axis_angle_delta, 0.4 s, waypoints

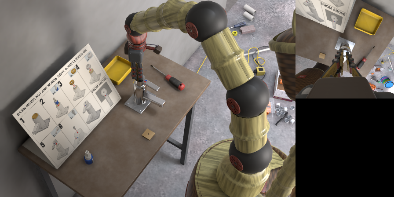R 496 -353 182, 0 0 -100, 9 -100 0, 7. Base. Camera 171 661 1493, 16 -56 -81, -96 -27 0

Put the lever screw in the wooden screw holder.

position: -0.3 0.4 0.1; rotation: 0.00 0.00 1.00 55.6; gripper: 0.5
base: 0.0 0.0 0.0
